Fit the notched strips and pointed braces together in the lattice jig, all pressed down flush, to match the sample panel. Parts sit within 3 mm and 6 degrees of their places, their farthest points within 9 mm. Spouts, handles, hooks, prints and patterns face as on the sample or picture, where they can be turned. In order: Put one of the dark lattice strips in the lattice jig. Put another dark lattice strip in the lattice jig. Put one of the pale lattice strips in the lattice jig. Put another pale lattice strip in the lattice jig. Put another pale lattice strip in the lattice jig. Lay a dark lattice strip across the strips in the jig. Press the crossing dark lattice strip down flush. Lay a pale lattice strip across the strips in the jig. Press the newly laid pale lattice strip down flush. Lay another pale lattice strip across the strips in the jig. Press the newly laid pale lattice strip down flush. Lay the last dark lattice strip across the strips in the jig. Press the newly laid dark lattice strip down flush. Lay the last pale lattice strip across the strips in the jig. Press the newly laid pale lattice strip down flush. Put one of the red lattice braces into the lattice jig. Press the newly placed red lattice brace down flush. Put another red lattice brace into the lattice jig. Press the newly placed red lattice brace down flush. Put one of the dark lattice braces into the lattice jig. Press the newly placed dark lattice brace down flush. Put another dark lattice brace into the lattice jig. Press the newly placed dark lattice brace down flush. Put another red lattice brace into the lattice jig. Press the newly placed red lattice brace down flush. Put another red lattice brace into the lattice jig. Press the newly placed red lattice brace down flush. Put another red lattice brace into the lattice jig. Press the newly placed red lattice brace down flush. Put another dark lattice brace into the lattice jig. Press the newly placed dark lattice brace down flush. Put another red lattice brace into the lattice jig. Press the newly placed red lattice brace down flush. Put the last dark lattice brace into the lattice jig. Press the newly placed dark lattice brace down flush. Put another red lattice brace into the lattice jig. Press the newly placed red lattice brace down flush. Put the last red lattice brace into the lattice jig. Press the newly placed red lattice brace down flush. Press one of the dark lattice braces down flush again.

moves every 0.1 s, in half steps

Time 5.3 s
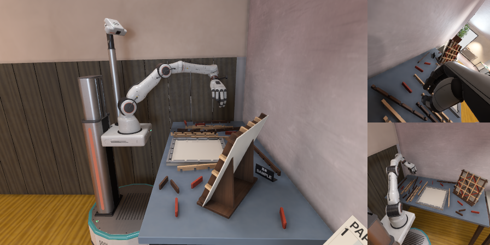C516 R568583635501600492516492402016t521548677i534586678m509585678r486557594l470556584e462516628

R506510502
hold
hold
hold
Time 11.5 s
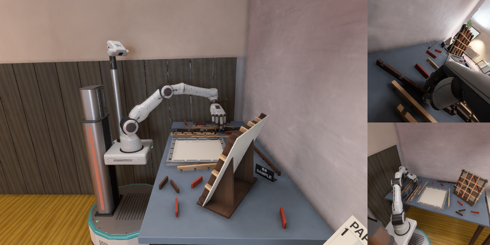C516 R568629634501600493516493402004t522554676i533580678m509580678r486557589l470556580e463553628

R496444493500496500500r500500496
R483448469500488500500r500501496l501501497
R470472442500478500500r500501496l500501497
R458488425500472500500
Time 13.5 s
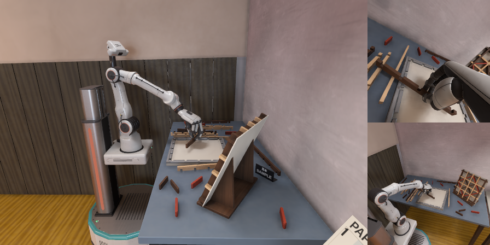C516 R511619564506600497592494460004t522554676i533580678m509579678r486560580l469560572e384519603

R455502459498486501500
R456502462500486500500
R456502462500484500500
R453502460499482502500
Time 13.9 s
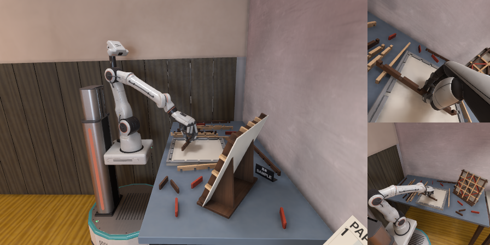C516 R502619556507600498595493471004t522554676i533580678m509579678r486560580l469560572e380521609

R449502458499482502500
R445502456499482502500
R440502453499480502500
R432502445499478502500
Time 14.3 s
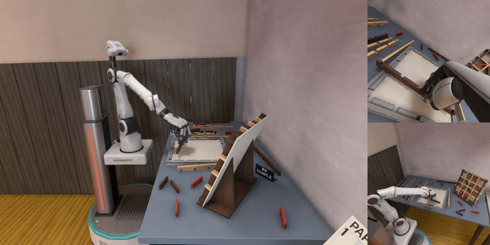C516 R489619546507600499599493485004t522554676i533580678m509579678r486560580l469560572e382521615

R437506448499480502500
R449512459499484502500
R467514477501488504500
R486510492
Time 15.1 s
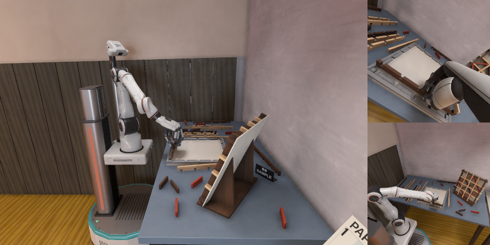C516 R479621538506600500600494495004t522554676i533580678m509579678r486560580l469560572e389520615

R500512500502496501500
R499516502
R500514500500498500500
R499512502
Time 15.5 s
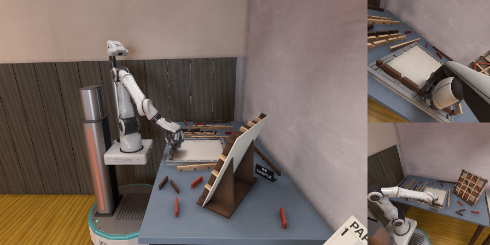C516 R479623539506600500600494497004t522554676i533580678m509579678r486560580l469560572e390520613

R499510502
R499508502502500499500
R499508502
R500508500502500501500
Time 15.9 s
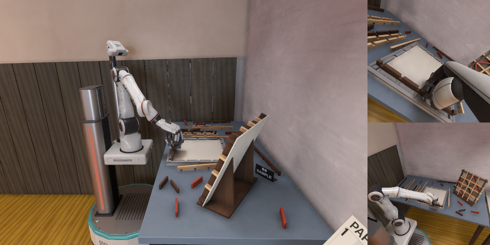C516 R479625539507600501600493497004t522554676i533580678m509579678r486560580l469560572e390519612

R501506498502500501500
R501504498
hold
hold
R500504500t501513496i499493498m500494498
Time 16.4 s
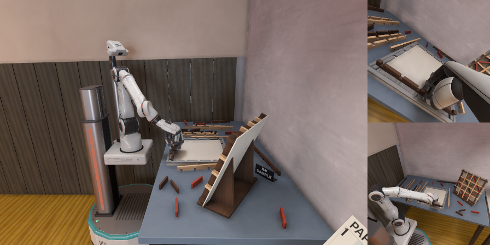C516 R479625539506600502600494497004t522554676i533580678m509579678r486560580l469560572e391519611

Rt500499500i500499500m500499500
Ri500501500m500501500
Rt500498500i500501500m500501500
Rt500498500i499502499m500502499
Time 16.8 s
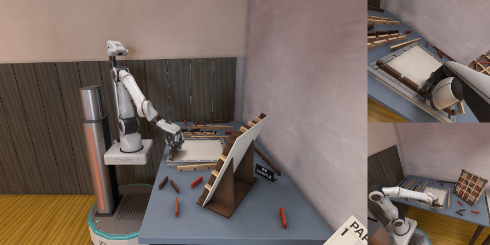C516 R479625539506600502600494497008t522552676i534582679m509582678r486560580l469560572e391519611

Rt500497500i499502499m500502499
hold
Rt500496500i500501500
R502486501t500498500r500500501l500500501
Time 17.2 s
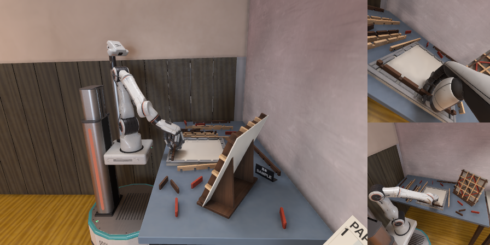C516 R479625539506600502600494497013t522549676i533584678m509583677r486560580l469560572e391519611

R504454501502502501500
R523444506501510498500r500499502l501497503
R554464516499524498500i501500500r500496505l500498504
R570484525499532498500r500498508l501498507
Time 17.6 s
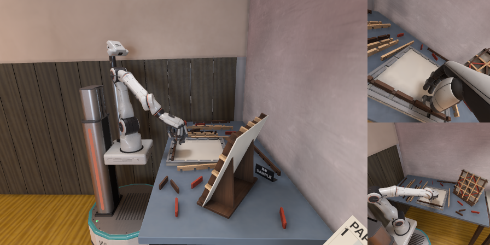C516 R487616541507600501599493485014t522549676i533584678m509583677r486557584l469557576e387520615

R563496527499532496500
R557500528499530496500r500499504l501500503
R547502525497526495500r500500503l500500502
R539502523497522495500r500500503l500500502
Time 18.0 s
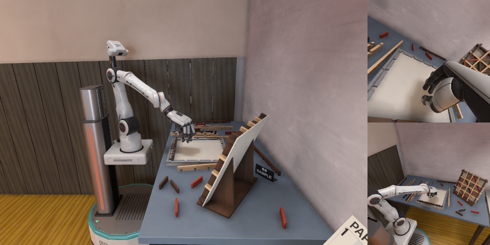C516 R499615546509600499593491465014t522549676i534584678m509583677r486557590l469557581e382521612

R533502523497520495500r500500503l500500502
R533502525499520498500r500500503l500500502
R531502525499518498500
R529502524499518498500l501499501
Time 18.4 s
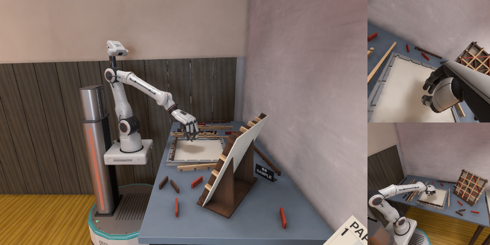C516 R505615550510599496588490453014t522549676i534584678m509583677r486557593l469557583e380521609

R526502526499516498500l501499501
R524502525499516498500
R526502528499518498500
R529502532499522498500
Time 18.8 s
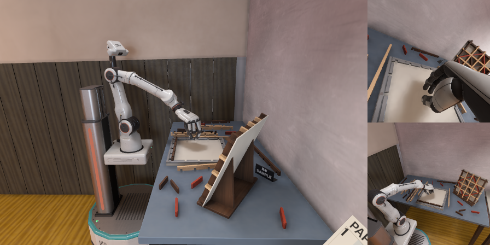C516 R511615557511599493580488441014t522549676i534584678m509583677r486557594l470556584e381520605

R531502537499524498500
R532502544499526498500
R535502555497532497500
R540502569497536497500
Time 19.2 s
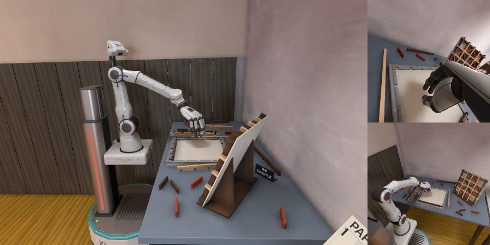C516 R519615567511599489565484425014t522549676i534584678m509583677r486557594l470556584e388519600

R538502576496538499500
R534504583496538499500
R526504588498536499500
R523506591498536501500
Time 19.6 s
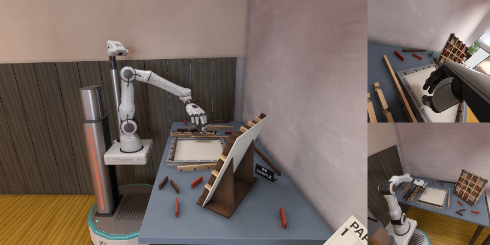C516 R525615585509598482541480411014t522549676i534584678m509583677r486557594l470556584e406518600

R518506596498538501500
R514506601498538501500
R512504604499538502500
R509506608499538504500
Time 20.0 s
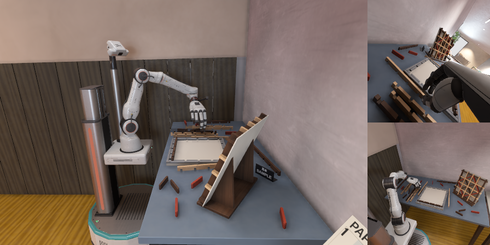C516 R528614607505597477513477404014t522549676i534584678m509583677r486557594l470556584e425523610

R502506608499536504500
R499514591499530502500
R498534553501518502500
R501546521
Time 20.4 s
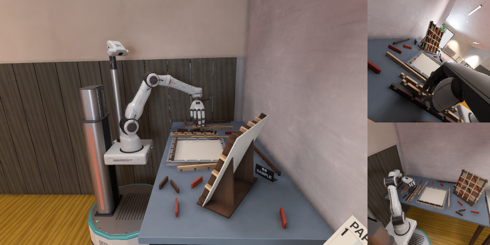C516 R528619623500597474495474403014t522549676i534584678m509583677r486557594l470556584e439531622

R499530504
hold
R499500498502500501500
hold
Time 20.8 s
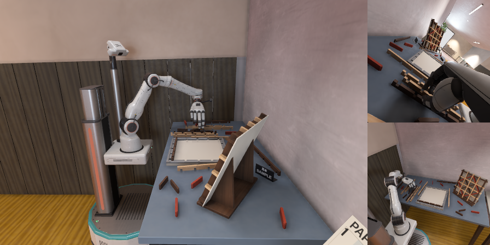C516 R528621623499597475496475403014t522549676i534584678m509583677r486557594l470556584e440532623

hold
hold
R498514499
R498526499
R499532498
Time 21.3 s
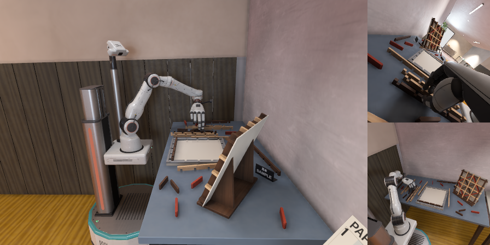C516 R528624623499597476496476403014t522549676i534584678m509583677r486557594l470556584e441533623

R499528498
R498524499
R498520499
R498512499
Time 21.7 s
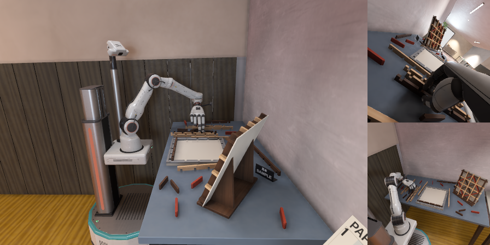C516 R528629623499597476496476403014t522549676i534584678m509583677r486557594l470556584e442534624

hold
hold
Rt500501500i500497500m500498500
Rt500504500i500495500m500496500
Ri500495500
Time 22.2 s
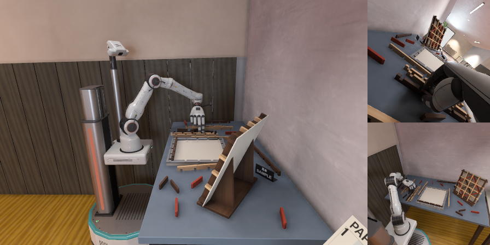C516 R528629623499597476496476403010t522550676i534581678m509582678r486557594l470556584e443534624

Ri500494500m500496501
Rt500504499i499497499m500498499
Rt501514495i498493497m499494497r500501497l500500497
Rt502525491i497490495m499491494r500500496l501500496
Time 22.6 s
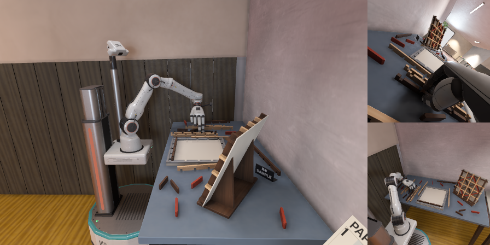C516 R528629623499597476496476403006t522551676i533579678m509579677r486557593l470556584e442534624

Rt503526490i498488495m499490494r500500496l501501496
R501496498t503526490i498487495m499489494r500500496l501501496
R501470498m499489495r500500496
R500440494500496500500r499500496l500501497
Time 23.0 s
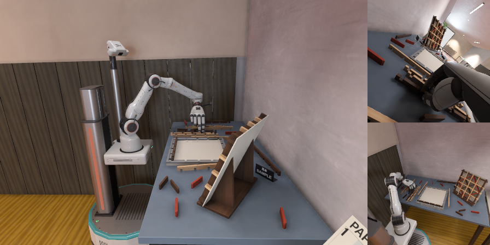C516 R528627623499597476496476403005t521553676i534578678m509579677r486557587l470557578e442533624

R504432476502484501500r499501496l500501497
R512446456502474501500
R517470444504466501500t503525491r500501496l500501497
R517492443504464499500
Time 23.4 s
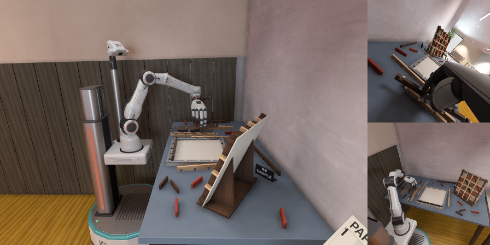C516 R531615615502597478513478403005t521553676i534578678m509579677r486558583l469558575e433526616

R518500441502462499500
R518500441502462499500r500502498l500501498
R518500441502462501500
R518502441502462501500
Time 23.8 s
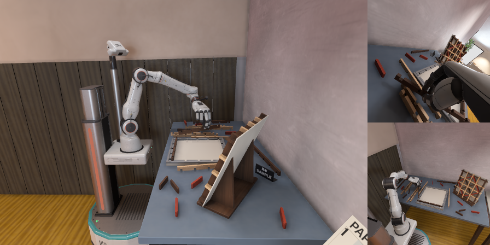C516 R535615603507598482540481410005t521553676i534578678m509579677r486559580l469559572e422522608

R518502439502462499500r499502499
R518500439502462499500
R518500439502462501500
R518500441502462501500
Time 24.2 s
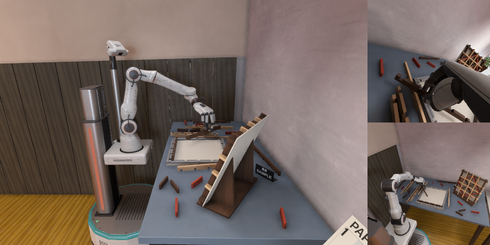C516 R540615590510599486564483425005t521553676i534578678m509579677r485561579l469560572e414519602

R520502441504462501500
R520502441504462501500
R520500439502462501500
R518500441502464499500
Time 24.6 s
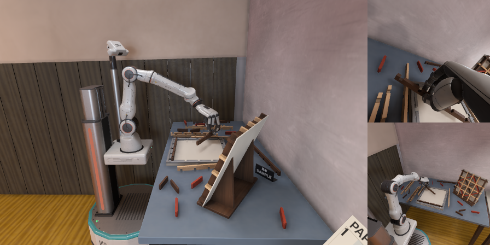C516 R544615578510599492583487446005t521553676i534578678m509579677r485561579l469560572e410519599

R516500448502470499500
R516500455500474500500
R515500459500474500500
R513502460500476500500
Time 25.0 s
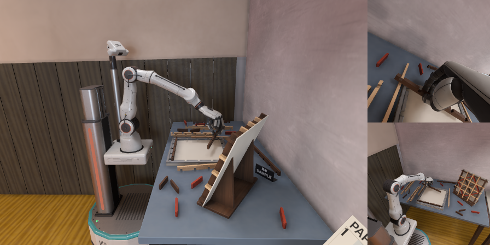C516 R547615569510599495593489466005t521553676i534578678m509579677r485561579l469560572e413519596

R512502462500478500500
R512502464502478501500
R512500462502476501500
R513502458499474502500
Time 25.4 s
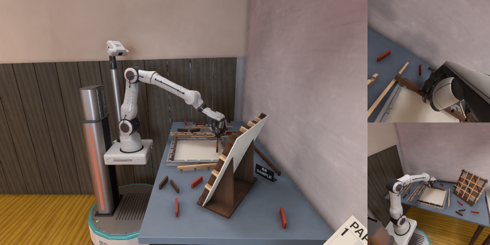C516 R550615561509600498598490482005t521553676i534578678m509579677r485561579l469560572e418520593

R515504459499474502500
R510524472502482501500
R504540486501490498500
R501534496
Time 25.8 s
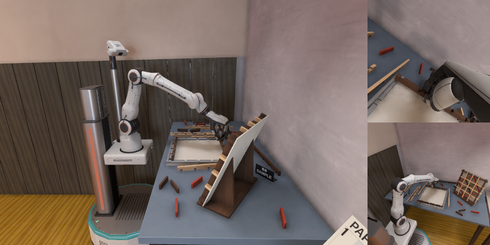C516 R552620554508600500600492496005t521553676i534578678m509579677r485561579l469560572e424522588

hold
R498502499
hold
hold
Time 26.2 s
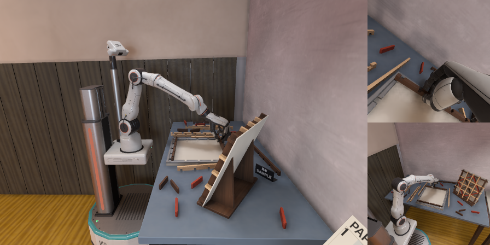C516 R553621554509600499600491496005t521553676i534578678m509579677r485561579l469560572e425522588

R500506500502504501500
R501510498502506499500
R501512498502504499500
R500512500
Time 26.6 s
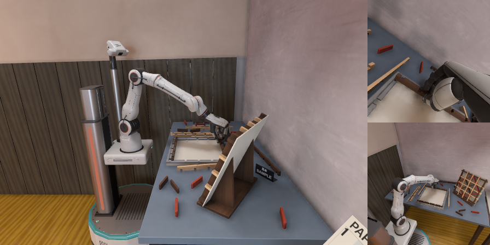C516 R553623554509600500599491494005t521553676i534578678m509579677r485561579l469560572e425523588

R501510498
R499508498
R499508498
R500512500498502499500
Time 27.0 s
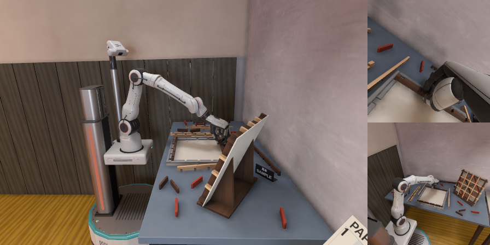C516 R553625554510600501599490493005t521553676i534578678m509579677r485561579l469560572e426523588

R499512502496500499500
R499508504496500501500
R498504501
hold
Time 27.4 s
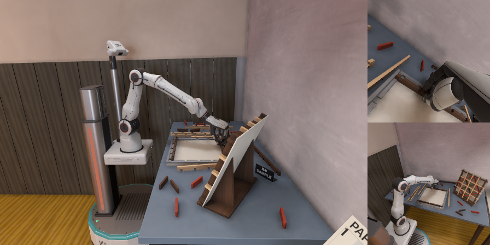C516 R553626554509600498599491493005t521553676i534578678m509579677r485561579l469560572e426523588

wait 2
R500504500t502513496i498493498m500494498
Rt500499500i500499500m500499500
Ri500501500m500501500
Rt500499500i500502500m500502500
Ri500502500m500502500
Ri500502500
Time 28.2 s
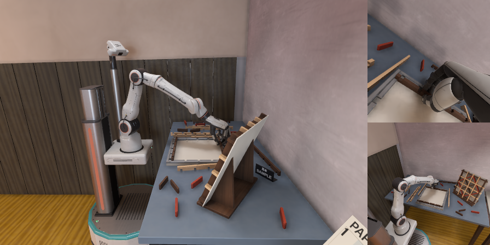C516 R553626554509600499599491493009t521550676i534580678m509581677r485561579l469560572e426523588

R497490503500502500500
R492464508500504500500t500500499
R485456517501510498500
R477478525501518498500i500502500r501499502l500499502
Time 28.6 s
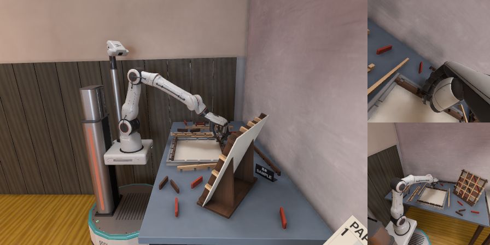C516 R551620556510599498599490489010t521551676i534581678m509582678r485561579l469560572e422521590

R473500532498524499500t500499501m500501500r501495505l501496504
R472502534498524499500r501499507l500498506
R473500532499522498500r500499505l501497506
R473502530501520498500m500501500r500499503l501499508
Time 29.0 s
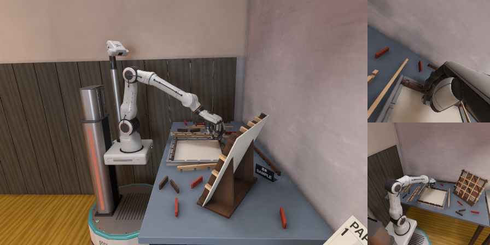C516 R546619562511599496595488472012t521549676i534583678m509583678r487559586l469556578e413519595

R475502533500520500500r499500503
R475502533500522500500r499500503
R472502534498524499500r500500503l501500502
R470504535498526499500r500500503
